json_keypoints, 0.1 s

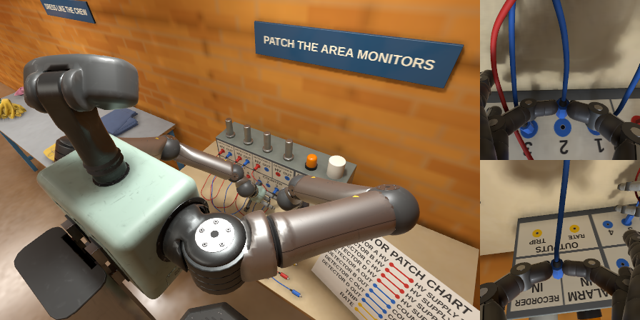R 557 -182 203, 58 5 -82, 0 100 6, 8, tips 0 -17 129, 23 77 146, 0 10 131, -23 77 145. L 617 47 53, 56 5 -82, 3 100 9, 8, tips 0 16 130, 23 -76 145, 0 -10 132, -23 -77 146. Base. Camera -66 -435 1071, 55 48 -68, 59 -80 -9
{"right": {"points": [487.9, -187.8, 300.8, 557.0, -196.2, 202.0, 557.0, -167.8, 203.7], "thumb": [0.0, -16.6, 129.0], "index": [23.0, 76.6, 145.7], "middle": [0.0, 9.5, 131.2], "ring": [-23.0, 77.0, 145.1]}, "left": {"points": [549.6, 40.5, 151.7, 617.7, 60.7, 54.0, 616.7, 32.8, 51.6], "thumb": [0.0, 16.2, 129.9], "index": [23.0, -76.4, 145.4], "middle": [0.0, -9.5, 132.1], "ring": [-23.0, -77.0, 145.6]}, "base": [0.0, 0.0, 0.000]}

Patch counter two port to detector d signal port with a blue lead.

{"right": {"points": [488.1, -187.7, 300.7, 557.2, -191.9, 202.2, 557.2, -171.9, 203.3], "thumb": [0.0, -7.6, 123.1], "index": [23.0, 75.9, 145.6], "middle": [0.0, -3.6, 123.2], "ring": [-23.0, 77.2, 145.0]}, "left": {"points": [565.2, 43.9, 160.9, 631.2, 59.3, 61.4, 630.2, 39.4, 59.7], "thumb": [0.0, 6.2, 123.8], "index": [23.0, -76.7, 145.2], "middle": [0.0, 6.6, 121.9], "ring": [-23.0, -76.9, 145.7]}, "base": [0.0, 0.1, 0.000]}
